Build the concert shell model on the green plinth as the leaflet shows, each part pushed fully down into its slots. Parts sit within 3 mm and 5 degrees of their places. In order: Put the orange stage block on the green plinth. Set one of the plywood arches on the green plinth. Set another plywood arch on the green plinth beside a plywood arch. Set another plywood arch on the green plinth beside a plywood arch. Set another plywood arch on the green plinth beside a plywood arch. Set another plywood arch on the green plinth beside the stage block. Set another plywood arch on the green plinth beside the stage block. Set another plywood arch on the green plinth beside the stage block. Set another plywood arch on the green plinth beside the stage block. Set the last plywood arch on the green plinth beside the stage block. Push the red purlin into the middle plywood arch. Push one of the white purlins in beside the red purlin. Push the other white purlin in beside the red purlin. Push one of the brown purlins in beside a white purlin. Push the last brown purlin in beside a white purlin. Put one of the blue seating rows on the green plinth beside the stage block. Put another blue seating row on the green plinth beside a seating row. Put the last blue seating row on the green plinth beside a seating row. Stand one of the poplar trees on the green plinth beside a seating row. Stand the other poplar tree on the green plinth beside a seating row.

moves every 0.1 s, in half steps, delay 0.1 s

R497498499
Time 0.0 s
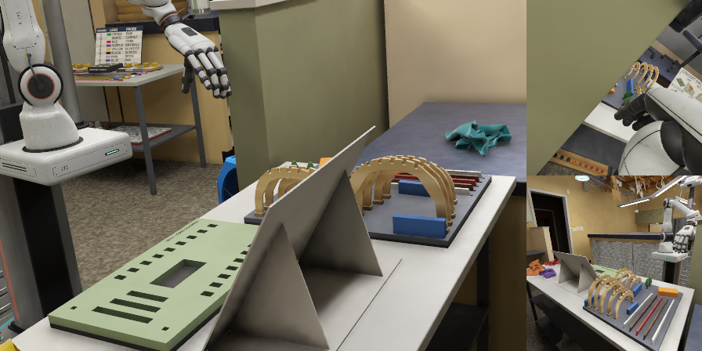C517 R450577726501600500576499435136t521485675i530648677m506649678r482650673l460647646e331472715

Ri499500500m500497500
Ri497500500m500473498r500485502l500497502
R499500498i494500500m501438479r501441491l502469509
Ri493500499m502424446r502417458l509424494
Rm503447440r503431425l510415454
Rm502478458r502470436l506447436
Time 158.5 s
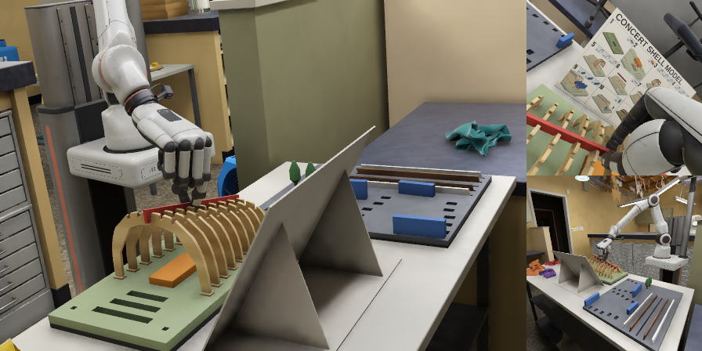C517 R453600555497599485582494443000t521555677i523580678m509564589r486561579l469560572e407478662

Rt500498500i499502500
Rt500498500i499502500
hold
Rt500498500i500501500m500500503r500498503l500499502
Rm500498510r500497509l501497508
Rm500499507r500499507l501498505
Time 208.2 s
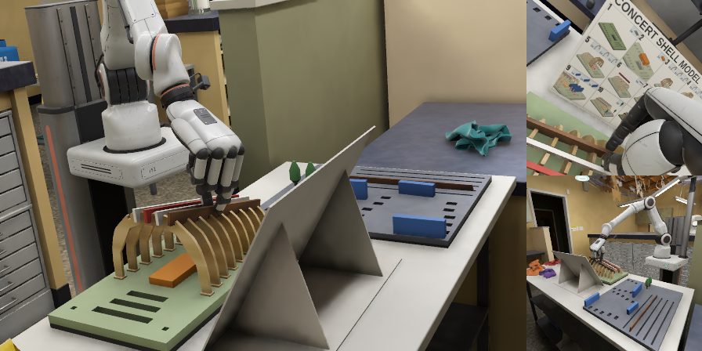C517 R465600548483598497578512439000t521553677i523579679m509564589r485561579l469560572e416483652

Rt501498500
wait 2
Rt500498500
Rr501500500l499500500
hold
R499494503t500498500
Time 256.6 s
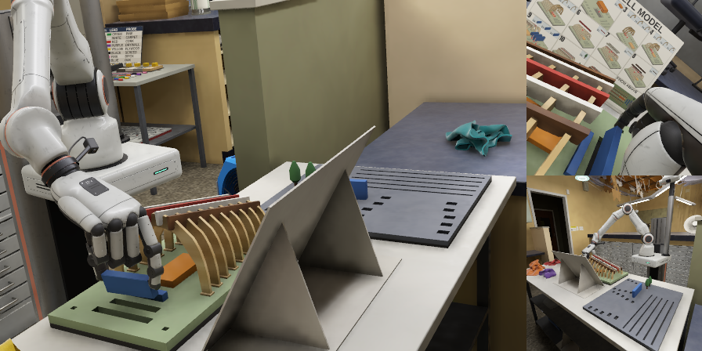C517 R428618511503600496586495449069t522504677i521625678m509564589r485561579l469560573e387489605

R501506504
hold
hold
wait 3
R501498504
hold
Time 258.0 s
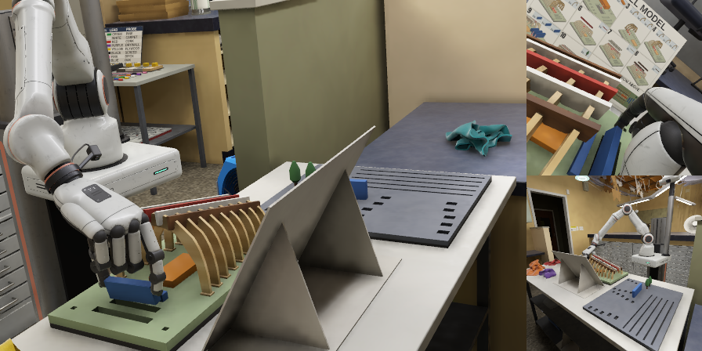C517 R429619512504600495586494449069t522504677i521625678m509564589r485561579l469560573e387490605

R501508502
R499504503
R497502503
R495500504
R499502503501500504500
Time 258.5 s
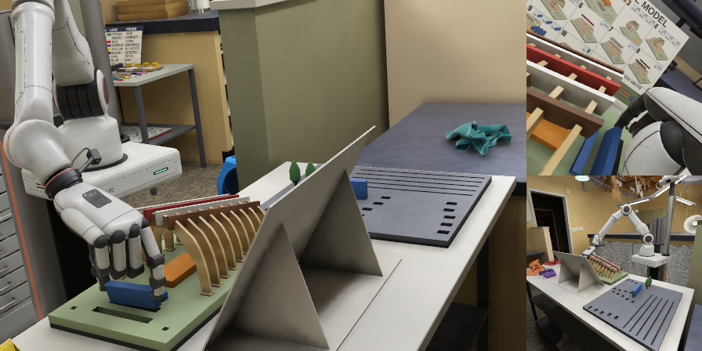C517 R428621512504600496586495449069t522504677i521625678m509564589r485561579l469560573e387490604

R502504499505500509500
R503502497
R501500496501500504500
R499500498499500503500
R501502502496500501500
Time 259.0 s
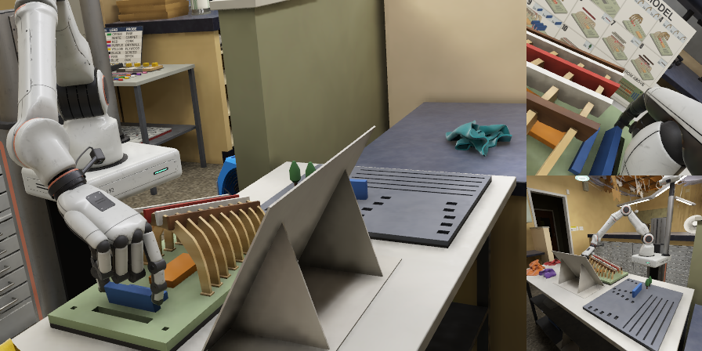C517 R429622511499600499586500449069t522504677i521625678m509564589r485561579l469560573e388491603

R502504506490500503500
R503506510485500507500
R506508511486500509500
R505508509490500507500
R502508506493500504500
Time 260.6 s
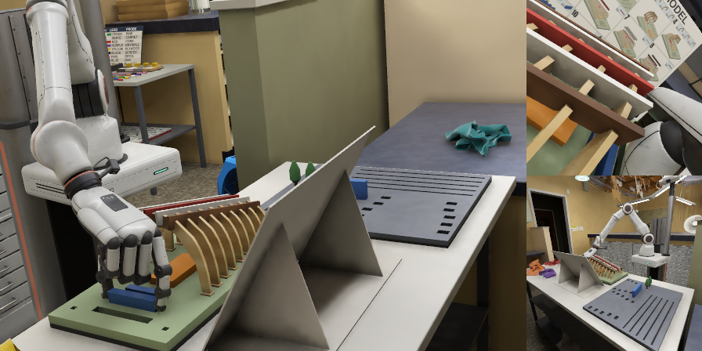C517 R429626512492599486586499449070t522504677i521625678m509564589r485561579l469560573e390489606

Rt500499500i500501500
Rt500498500i500501500
Rt500498500i500502500
Rt500495500i500506500m500499502r500499501l500499501
Rt500488500i500513500m500499507r500498506l501497504
Rt501488500i500515499m500497511r501498505l501496506
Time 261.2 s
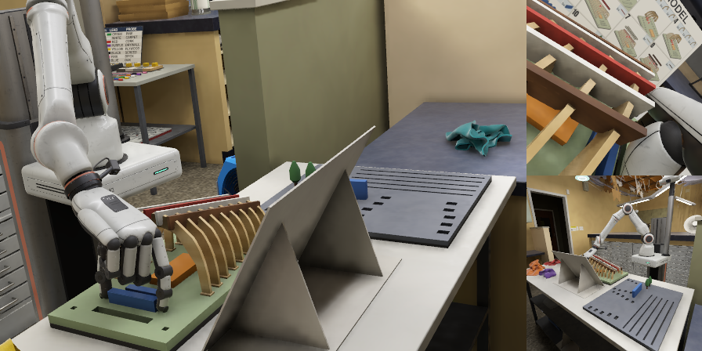C517 R429626513492599486586500449082t521496677i521635678m509563592r486560581l469558574e390489606

R501498502500500500500t501486497m500498511r500498509l501498507
Rt500494499m500500508
Rt499498500m500501505r500499506l501500502
Rt499503501i500501500m500500503r500500503l501500502
Rt500503501r500500503l501500502
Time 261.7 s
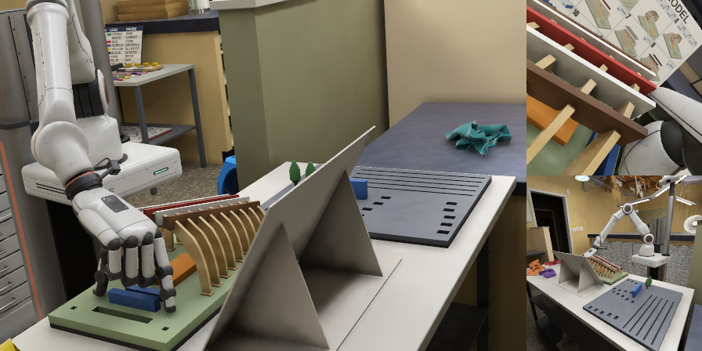C517 R429626513492599486586500449097t521486676i521645677m509562605r486557592l470556581e390489606

Rl500500503
hold
R498496501
R498482501l501500501
R501464502
R501440504
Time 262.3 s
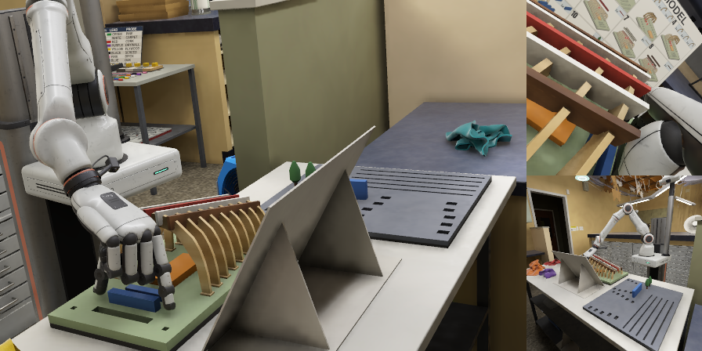C517 R429622512492599486586499449095t521487676i521645677m509562605r486557594l470556585e390488608

R501420504500498500500
R504404505
R507398510
R517394520
R524398530503498501500
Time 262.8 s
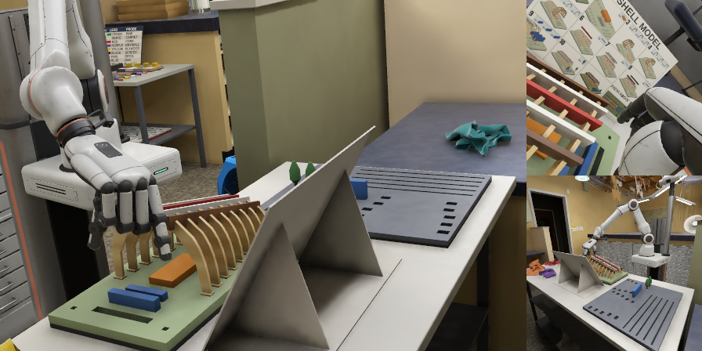C517 R432597515493599485586499449095t521487676i521645677m509562605r486557594l470556585e388479623

R540422548
R556450564502498499500
R564480576500498500500
R569500581
R570512583502498499500
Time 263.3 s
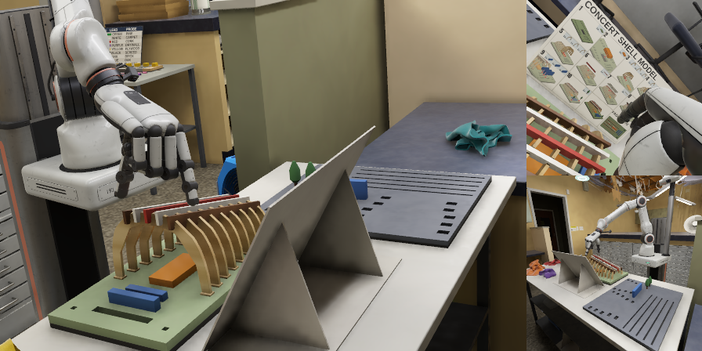C517 R447586532492599485587499450095t521487676i521645677m509562605r486557594l470556585e388474639

R569514581502496499500
R570514583
R568512583
R568512582
R569514581502498499500
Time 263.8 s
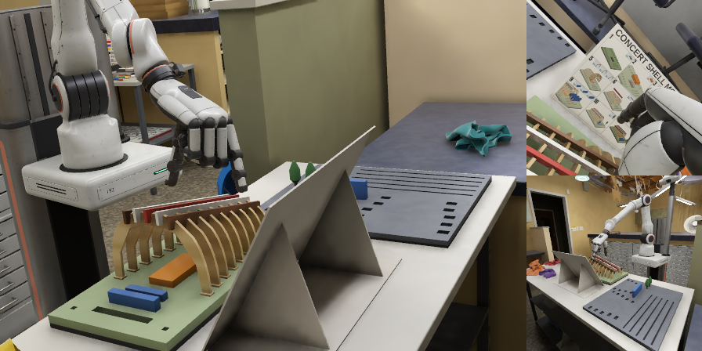C517 R467590554492599485588499452095t521487676i521645677m509562605r486557594l470556585e389473647

R569514581
R568512582501498497500
R567510580501498497500
R566510578
R566512576502498499500
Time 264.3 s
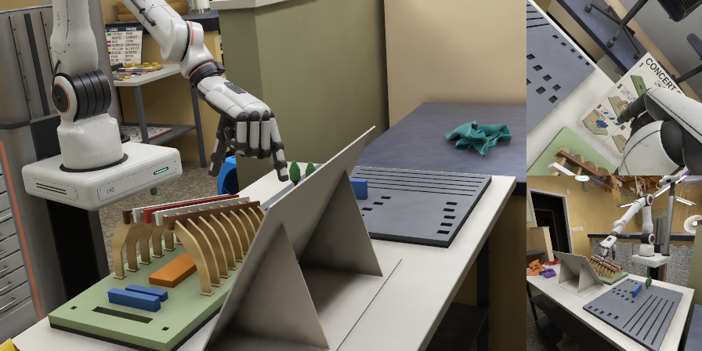C517 R486594576492599485588500453095t521487676i521645677m509562605r486557594l470556585e391473650

R563512574
R566512578
R568514582501498497500
R568514582
R567514580
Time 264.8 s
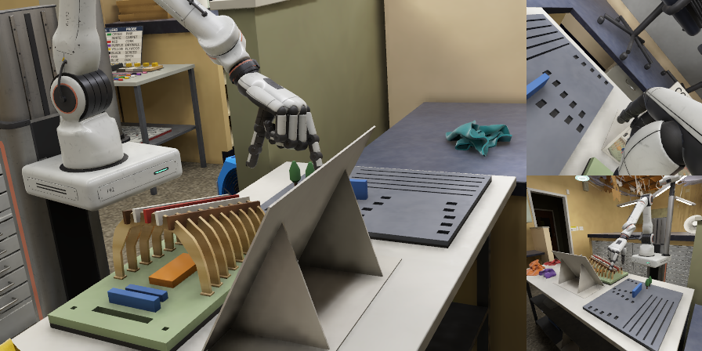C517 R505597597493599485589500455095t521487676i521645677m509562605r486557594l470556585e400474650

R569514581499498498500
R569514579
R569514579
R566518578502498499500
R560528571
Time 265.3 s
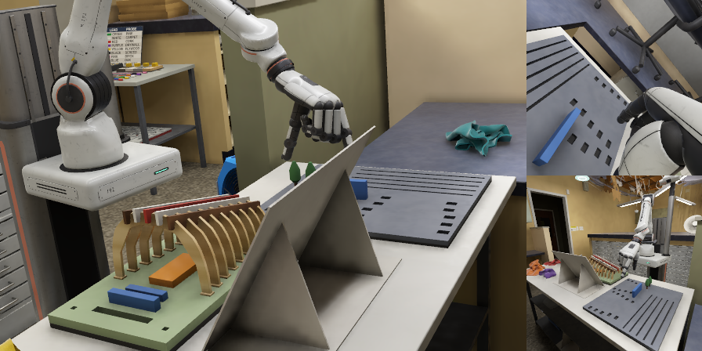C517 R525602619492598484590500456095t521487676i521645677m509562605r486557594l470556585e414478653

R554542565501498497500
R537548543
R517544520501498497500
R504526505
hold
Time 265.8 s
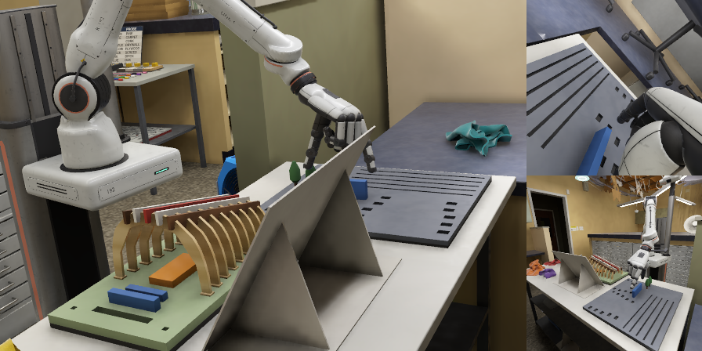C517 R534613630493599485590500457095t521487676i521645677m509562605r486557594l470556585e426484655

hold
hold
hold
hold
R495498497
R494498495
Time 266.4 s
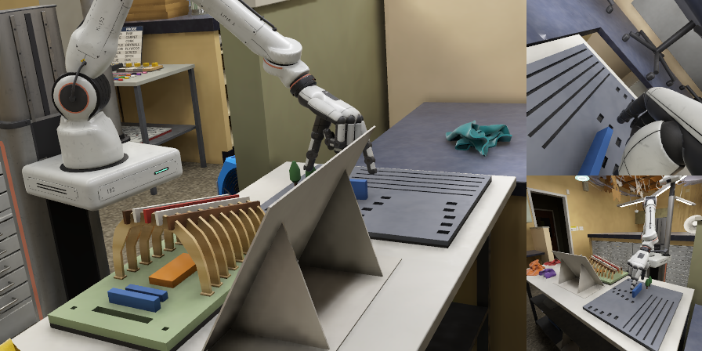C517 R534613630493599485590499457095t521487676i521645677m509562605r486557594l470556585e426484655

hold
hold
R501510502
R501522502499500498500
R499532503
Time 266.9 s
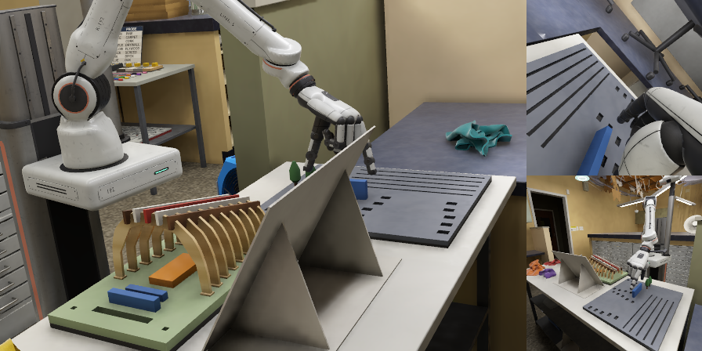C517 R534615629494599485590499457095t521487676i521645677m509562605r486557594l470556585e427485655

R498530501
R498526501
R497518499
hold
R497500499
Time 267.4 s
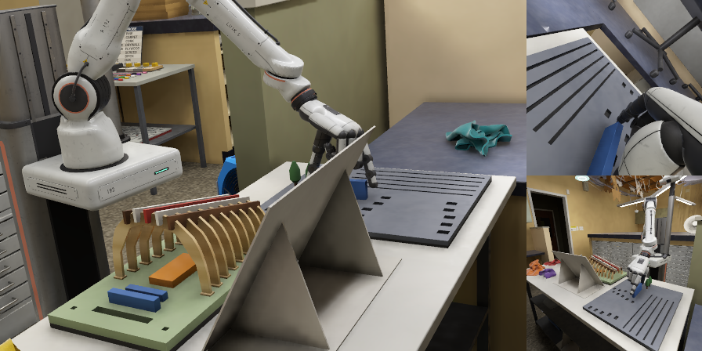C517 R534622629494599485590499457095t521487676i521645677m509562605r486557594l470556585e431487654

hold
hold
Rt500506501i500492501
hold
Rt500505500i500494500
Rt500499500i500499500
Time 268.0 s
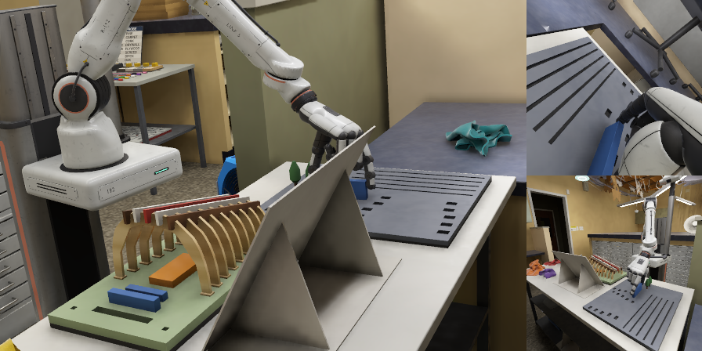C517 R534622629494599485590499457087t521492677i521638678m509562605r486557594l470556585e431487654

Rt500507502i500492502m500500498r500500498l500500498
Rt500515503i501485503m500499495r500500496l500500496
Rt500521503i501480503r500500496l501501496
Rm500500495r500500496l501501496
Ri500480502m500500495r500500496l501501496
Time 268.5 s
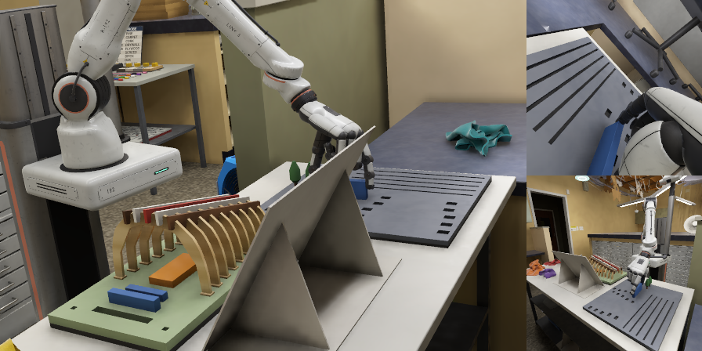C517 R534622629494599485590499457083t521494678i521637679m509561601r486557590l470556581e431487654

Rr500500496
R498492501m500500496r500501496l500501497
R498480501m500500496r500501496l500501497
R489464491
R475452472i501481502m500501496r499501497l500501497
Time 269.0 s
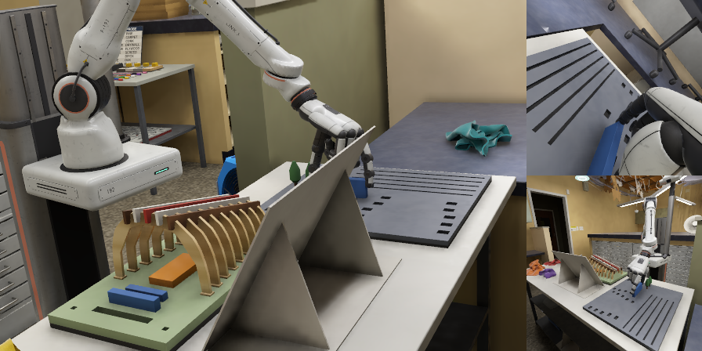C517 R534620629494599485590499457083t521494678i521636679m509561594r486558583l470558575e428485654

R458446452502502499500
R445444438m500502498r499502498l500501498
R437448432504502499500m500502498r500502498
R434452429
R432454425502502499500
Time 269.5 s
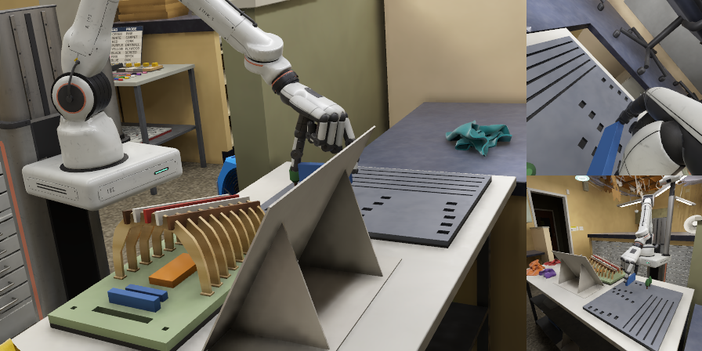C517 R521606614496599487590498456085t521494678i521636679m509564589r486560580l469559572e411477651

R432456425
R433460427502502499500
R433464427
R435466428
R439470433502502499500
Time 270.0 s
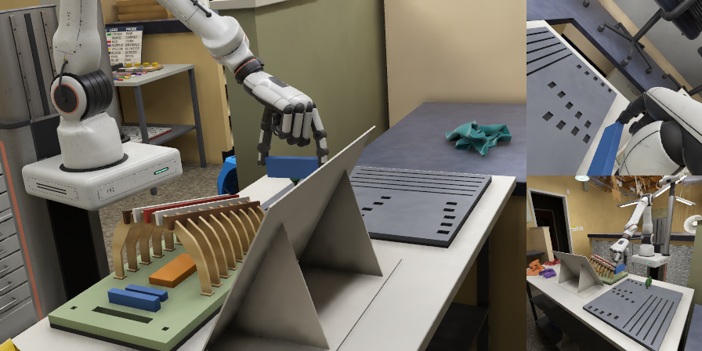C517 R502595594497599488589497455085t521494678i521636679m509564589r486560580l469559572e395473651

R439470431
R438472429
R438472429500500500500
R434472424502500499500
R431470421502502499500
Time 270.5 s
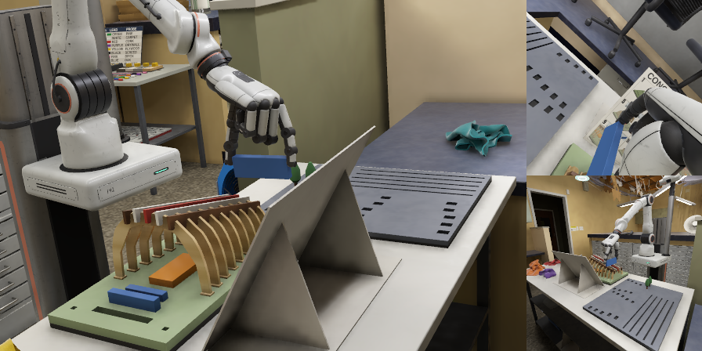C517 R485587575498599490589497454085t521494678i521636679m509564589r486560580l469559572e387472652

R431470419
R432472418500502500500
R434474418
R434474416500500500500
R434476416
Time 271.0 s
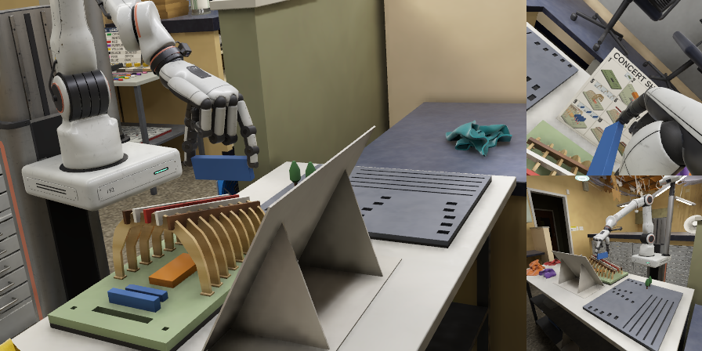C517 R467579553500600491588496453085t521494678i521636679m509564589r486560580l469559572e387472648

R432480418502502499500
R432488417
R431494415500502500500
R432506417500502500500
R433520420502502499500
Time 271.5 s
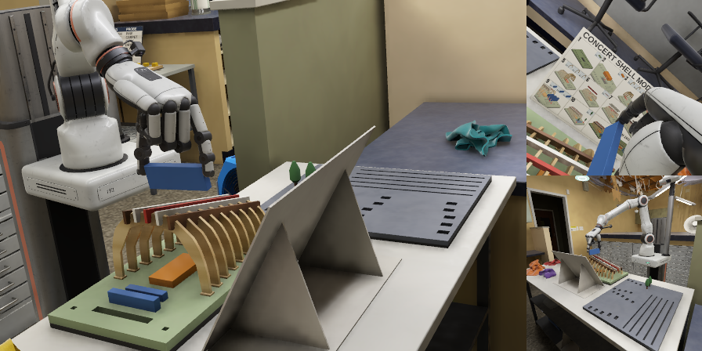C517 R448576530501600493588495452085t521494678i521636679m509564589r486560580l469559572e388475635

R437540426
R441556433500504500500
R449570445
R454582454499502498500
R463590463499502498500
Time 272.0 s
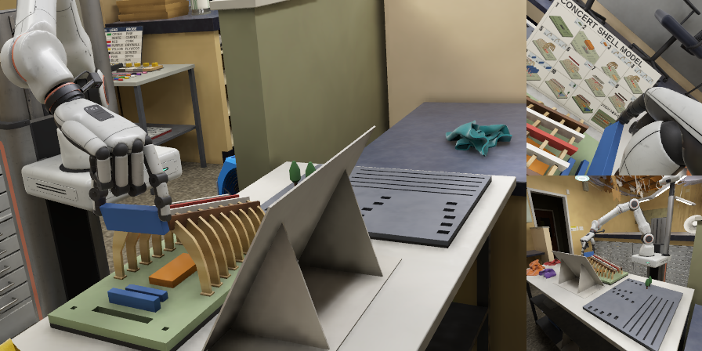C517 R432591511502600495587496450085t521494678i521636679m509564589r486560580l469559572e386483615

R468594472
R475588481498502501500
R483574486
R490554495497502499500
R496534501
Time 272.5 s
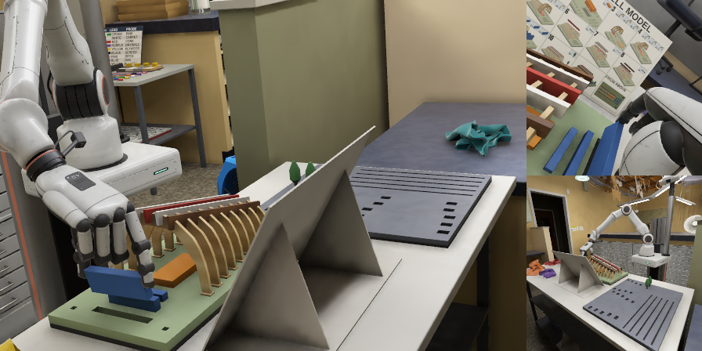C517 R424614504503600496586495449085t521494678i521636679m509564589r486560580l469559572e385492602

R501512502
hold
hold
hold
hold
